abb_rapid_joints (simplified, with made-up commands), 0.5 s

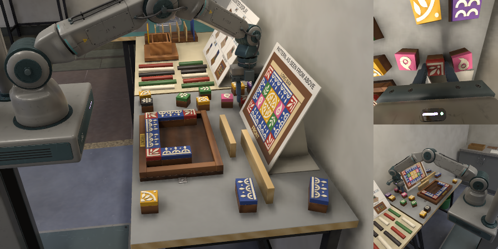R joints -10 65 16 58 -22 61 -61, 704 176 37, 0 -10 -100, 100 -2 0, 40. Torso joints 532. Base. Camera 393 -972 640, 7 85 -52, 99 -10 -3
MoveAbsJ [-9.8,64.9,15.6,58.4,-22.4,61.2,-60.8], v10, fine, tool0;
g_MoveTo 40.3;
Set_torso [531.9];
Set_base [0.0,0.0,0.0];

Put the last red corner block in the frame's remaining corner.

MoveAbsJ [-9.6,62.1,15.9,59.8,-22.0,62.7,-60.9], v30, fine, tool0;
g_MoveTo 30.3;
